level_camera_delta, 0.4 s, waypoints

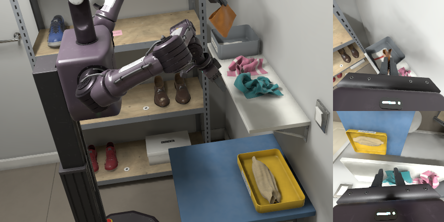R 142 812 1316, 50 87 6, -27 9 96, 30. L 199 618 1702, 44 74 51, 82 -10 -57, 4. Base. Camera 1207, -5 57 82, 100 9 0

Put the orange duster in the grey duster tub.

R499500500500500500500 L506499501500500499499 B500500500
